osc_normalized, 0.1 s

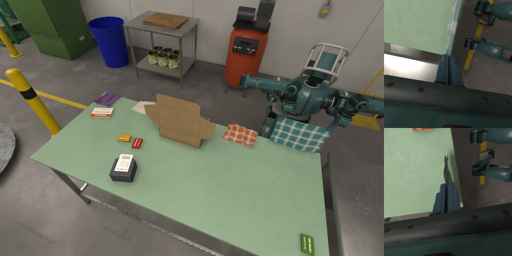R 385 -152 1062, 3 9 -100, -100 0 -3, 2. L 388 104 1063, 3 -13 -99, -100 1 -3, 2. Base. Camera 1364 -392 1857, -64 -22 -74, -36 93 2

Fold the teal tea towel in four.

[-0.038, 0.001, -0.004, 0.000, 0.000, 0.000, 1.00, -0.036, -0.003, -0.003, 0.000, 0.000, 0.000, 1.00, 0.000, 0.000, 0.000]
